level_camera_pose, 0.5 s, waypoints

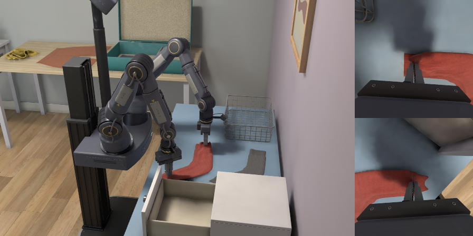R -53 1071 1466, 0 100 0, -89 0 -45, 2. L 133 1070 1731, 0 100 0, -12 0 -99, 3. Base. Camera 1892, -1 47 88, 100 1 0
R487768617500600500411500455002 L533767683500600500488500401003 B500500500

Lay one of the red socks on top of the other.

R481772618503600501411503455030 L530772688500600500488500401033
